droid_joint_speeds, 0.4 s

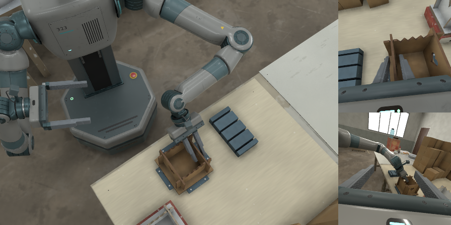R joints 37 20 5 144 -87 86 -1, 430 -73 341, 23 96 -15, 97 -22 8, 128. L joints 75 45 -85 120 -144 87 86, 678 239 72, 65 13 -75, 20 -98 0, 30. Torso joints 598. Base. Camera 952 -2 1298, -36 16 -92, 40 92 0

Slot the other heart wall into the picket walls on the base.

[0.00, 0.00, 0.00, 0.00, 0.00, 0.00, 0.00, 0.00, 0.21, 0.02, 0.06, 0.22, 0.24, 0.23, 0.06, 0.77, -0.001, 0.000, 0.000, 0.000]
